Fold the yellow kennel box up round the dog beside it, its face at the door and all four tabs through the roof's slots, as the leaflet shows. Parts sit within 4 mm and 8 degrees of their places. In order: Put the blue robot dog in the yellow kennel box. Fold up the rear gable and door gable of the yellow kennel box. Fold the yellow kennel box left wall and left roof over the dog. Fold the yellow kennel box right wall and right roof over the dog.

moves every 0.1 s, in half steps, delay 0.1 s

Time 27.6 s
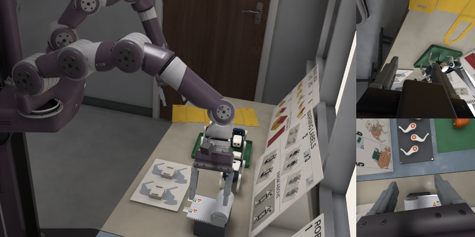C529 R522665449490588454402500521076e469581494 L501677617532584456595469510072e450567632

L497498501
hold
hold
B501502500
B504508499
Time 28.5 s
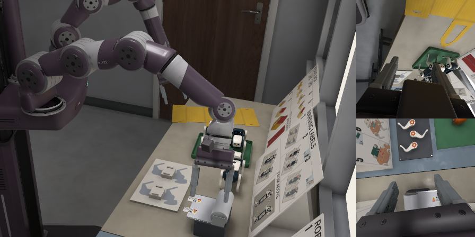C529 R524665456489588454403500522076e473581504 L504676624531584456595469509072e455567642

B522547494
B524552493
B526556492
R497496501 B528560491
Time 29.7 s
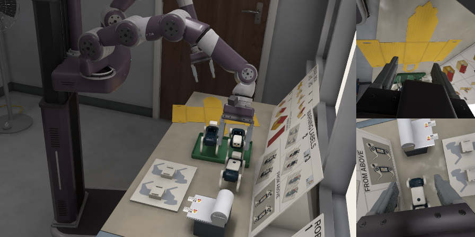C529 R548665520486588455404500529076e499581571 L539677690528584453595469502072e492567710

B516535495
B513527496
B509519497
B505511498
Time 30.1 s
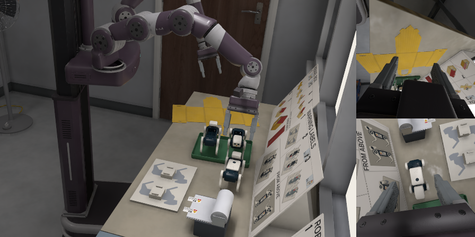C529 R553665532485588455405500530076e504581582 L547677702527584453595469501072e498567721

hold
hold
hold
hold
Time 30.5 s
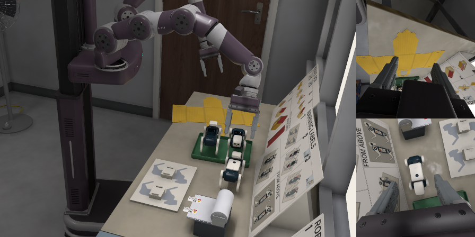C529 R553665533485588455405500531076e505581583 L548676703527584453595469500072e499567722

hold
hold
hold
hold
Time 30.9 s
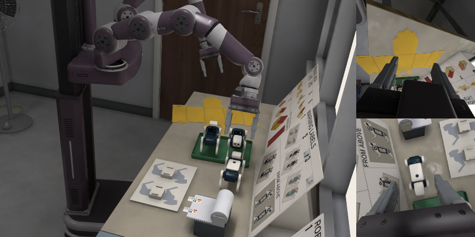C529 R553665533485588455405500531076e505581583 L548677703527584453595469500072e499567722

R495514493 L498510496504500505500
R493534484 L498524492509498512500
R490556473500498500500 L501538487515498518500
R487568467 L500550484519498523500
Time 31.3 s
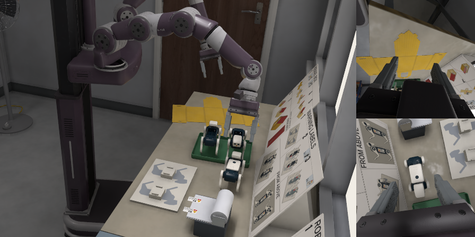C529 R552670531485588455405500531076e506586581 L548680702522587457597476500072e503570719

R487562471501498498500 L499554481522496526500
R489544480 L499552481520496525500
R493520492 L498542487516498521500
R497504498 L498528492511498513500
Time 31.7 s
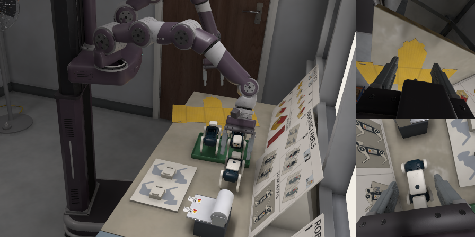C529 R550682525486589456404500529076e506593577 L548692698504595470600495499072e510578712

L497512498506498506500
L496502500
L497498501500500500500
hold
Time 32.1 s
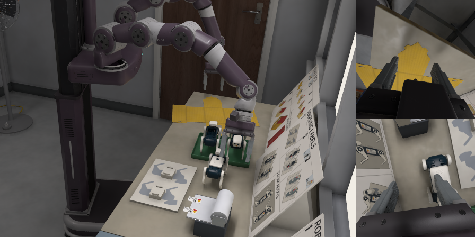C529 R550683525486588455404500529076e506593577 L548695697500597474600500500072e511580710

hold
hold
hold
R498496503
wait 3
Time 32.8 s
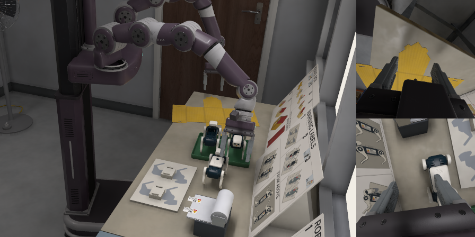C529 R550682525486588455404500529076e506593577 L548695697500597474600500500072e511580710

R483496506
R466496510 L497500501502500501500
R450494515500498500500 L497510505507500500500
R439498518 L497524510516500500500
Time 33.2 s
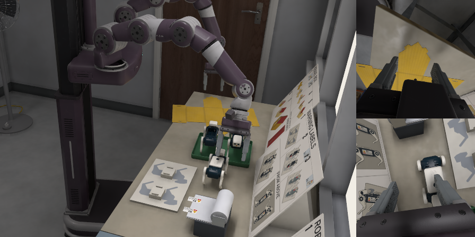C529 R544682527487588455404500529076e504586577 L548696697500597476600500500072e511580709

R448516514 L496538514526500499500
R466536506 L497544517531500499500
R484546500499500502500 L499538513526500499500
R494546499 L500528507517500498500
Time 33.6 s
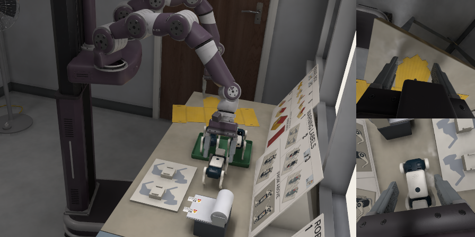C529 R537689528487588455404500528076e503586577 L547705701499600495600501500072e514586704

R497534498 L498516503510500499500
R496520500 L496508502
R497508501
hold
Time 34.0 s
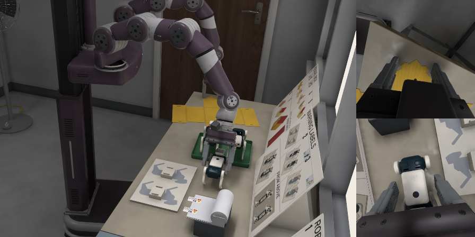C529 R536695528486588455404500528076e503591576 L547707701500600500600500500072e514588702

L499500502
R499496502500500500460 L499500502500500500478
R499496502500500500460
R498498503500500500460
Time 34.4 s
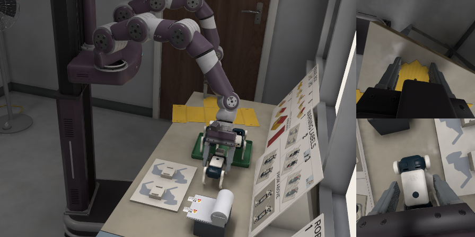C529 R536694528486588455404500528046e504591576 L547707701500600500600500500059e514588702

R496498502500500500484
R497496501
R497490501
R499480502
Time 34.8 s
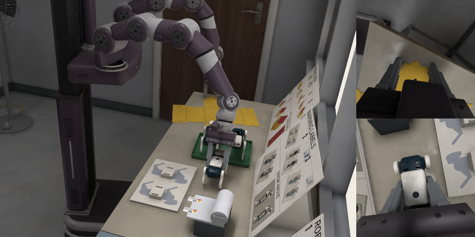C529 R536694528486588455404500528045e503590576 L547707701500600500600500500059e514588702

R498470503
R499466502
R499476502
hold
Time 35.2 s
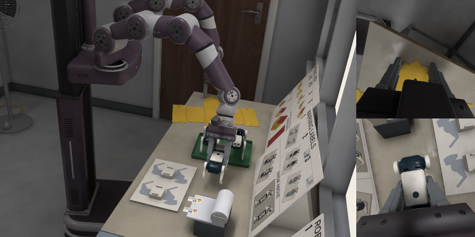C529 R536689528486588455404500528045e502586576 L547707701500600500600500500059e514588702

hold
hold
R499492502501472498500
R501486503501444498500 L498498503
R499484506503436499500 L498498508
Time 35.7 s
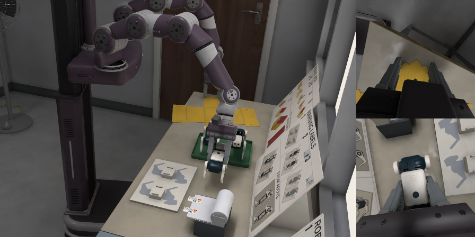C529 R537688528493588454401500514045e500582576 L547707701500600500600500500059e514588702

R498484508504434500500 L497498512
R498486508504434500500 L497498517
R495488509503436502500 L497498521
R491488511503436502500 L497498521
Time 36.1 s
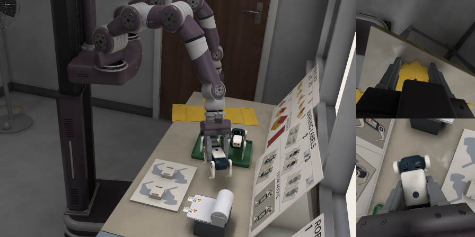C529 R537685529515590459406500465045e494575574 L547707704500600500600500500059e514588705

R487488514503434502500 L497498521
R483488518503436502500 L496498519
R476488521503436502500 L496498514
R458488529502434504500 L497500510
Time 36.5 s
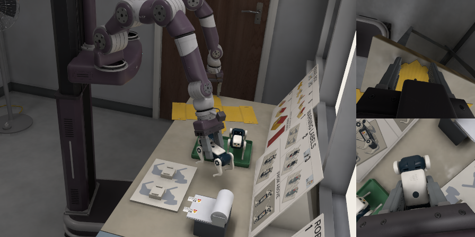C529 R535683532531591473434500425045e487570570 L547707707500600500600500500059e514588707

R438488538501436503500
R418490549501438503500
R404492562501440503500
R404498574501438503500
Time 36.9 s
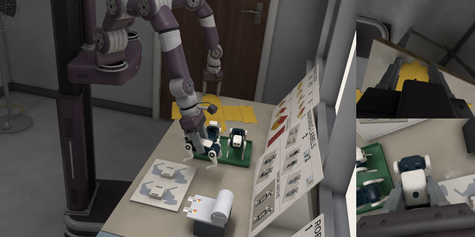C529 R520681541538592490477499403045e472566572 L547707708500600500600500500059e514588707

R411504580501436503500
R428508588501434503500
R443508594501434503500e477498524 Le502502501
R467508601501436503500
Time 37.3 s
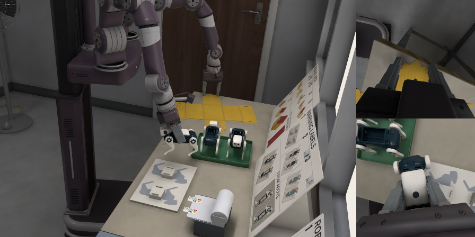C529 R503681559538592509525499403045e463564576 L546707708500600500600500500059e514588707

R488508609502434501500
R500506616503434499500
R501506621504438498500
R503506622504444498500
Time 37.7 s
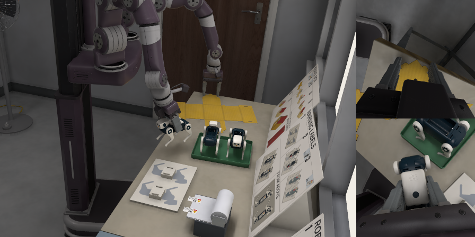C529 R501683582529592526568500427045e467564585 L547707708500600500600500500059e514588707

R507504622504450498500
R521502619504458498500
R537500614505466496500
R553498607506472497500
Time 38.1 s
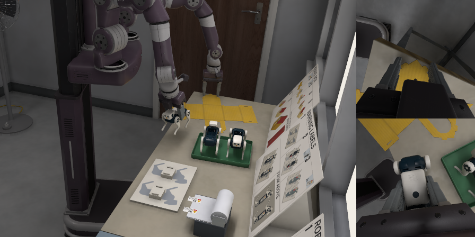C529 R504685608518591536589500455045e474566597 L547707708500600500600500500059e514588707

R563498602506478497500
R568500598505480499500
R572498595504480498500
R576498593505480496500
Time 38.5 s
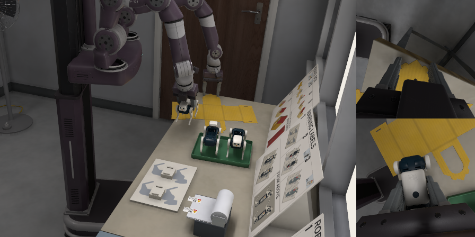C529 R517685630511590542596501472045e485569609 L547707708500600500600500500059e514588707

R578498589505478496500
R576500584504480498500
R574500576504482498500
R569500568504484498500
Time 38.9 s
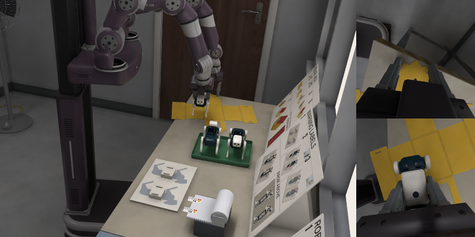C529 R533686649504589545599501489045e496575619 L547707708500600500600500500059e514588707

R565502563504486498500
R553508556504488498500
R536512546501492498500
R519508527
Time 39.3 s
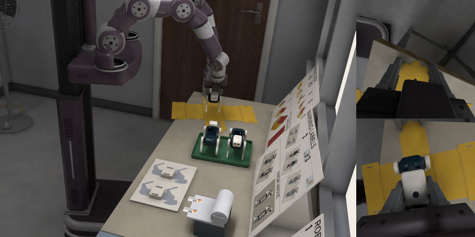C529 R545688661499589546600501500045e502583626 L547707708500600500600500500059e514587707

R507500511
hold
hold
hold
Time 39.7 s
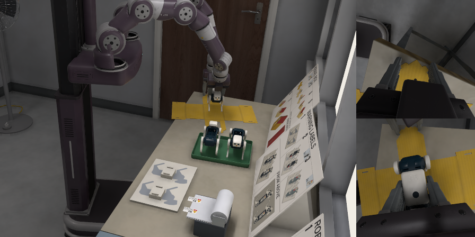C529 R546689664499589546600500500045e502584627 L547707708500600500600500500059e514588707

hold
R501498498
hold
R499500497501500498500
hold
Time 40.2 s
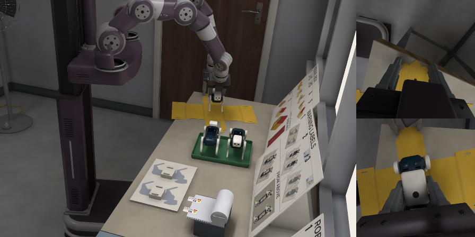C529 R547689663500588547600500500045e503584626 L547707708500600500600500500059e514588707

hold
hold
R496502500
R494508499499500502500
R492514498
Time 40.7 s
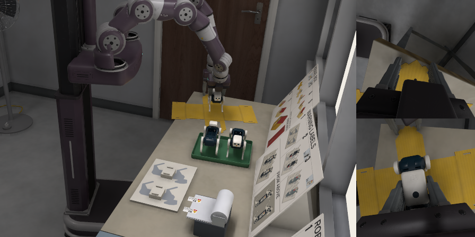C529 R547689663500588547600500500045e503585627 L547707708500600500600500500059e514588707

R492518498
R494516499
R496512500498500499500
R497506498
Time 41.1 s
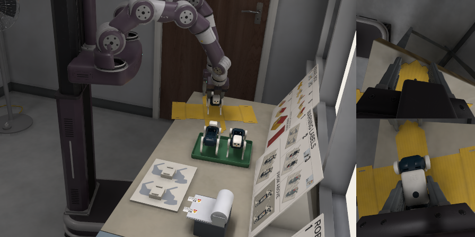C529 R546693663499589546600501500045e503587627 L547707708500600500600500500059e514588707

R498502499500500500512
R498500499
hold
hold
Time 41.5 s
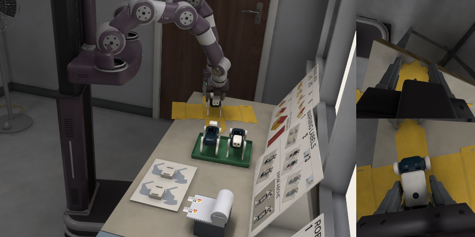C529 R545694663499589546600501500057e503588627 L547707708500600500600500500059e514588707

R498496499500500500514
R498488496
R497476494
R498460492
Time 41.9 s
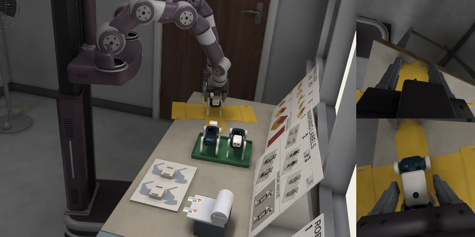C529 R545693663499589546600501500071e503586626 L547707708500600500600500500059e514588707

R497448485
R499448467496500500500
R498456448493500500500
R498470427490500501500
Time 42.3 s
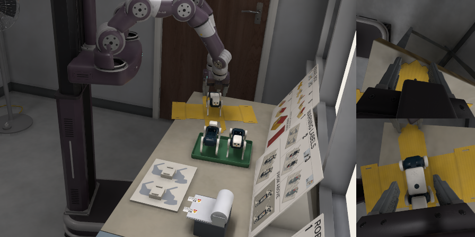C529 R545682657500590544600500500071e500577622 L547707708500600500600500500059e514588707

R499484411487500502500
R499500402486500501500
R497514401486500501500
R497530406486500501500
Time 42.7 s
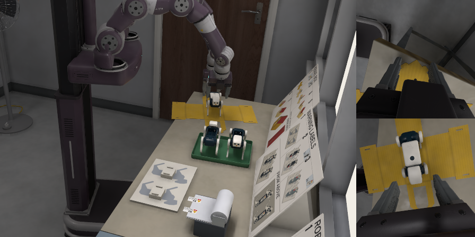C529 R546680638500593536600500500071e500574614 L547707708500600500600500500059e514588707

R497544410486500501500
R498552420486500501500
R496554435488500500500
R496544456491500499500
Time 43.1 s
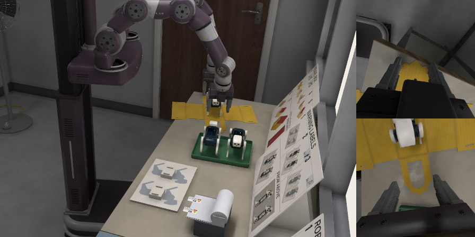C529 R545690621499596528600501500071e503580606 L547707708500600500600500500059e514588707

R496530475494500499500
R497516489
hold
hold
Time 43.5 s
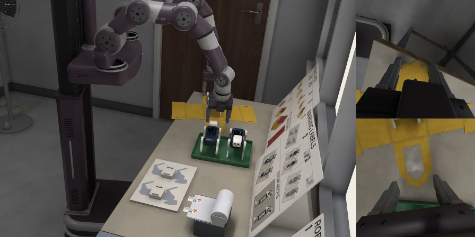C529 R545696616499597525600501500071e504583605 L547707708500600500600500500059e514588707

hold
R498512496491500499500
R499526490484500500500
R501538487475502499500
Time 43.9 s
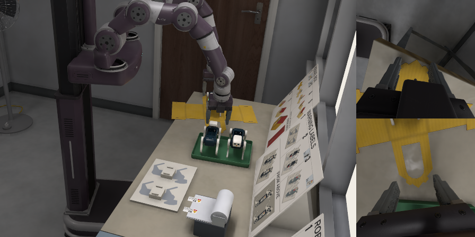C529 R545699615499598519600501500071e505585607 L547707708500600500600500500059e514588707

R499546486469502498500
R499540490473500498500
R499528495482500499500
R499514497
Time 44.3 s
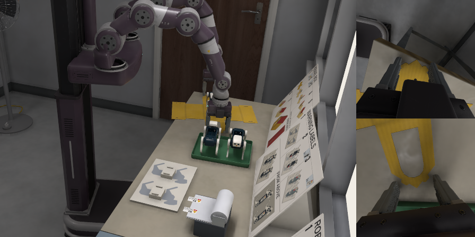C529 R545707612500600501600500499071e507591612 L547707708500600500600500500059e514588707

R498506499497500498500
R498502499
hold
hold
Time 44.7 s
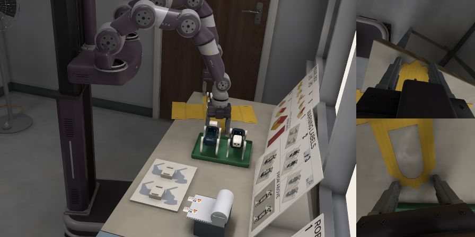C529 R545708612500600500600500499071e507591612 L547707708500600500600500500059e514588707

R498502499500500500479
hold
hold
hold
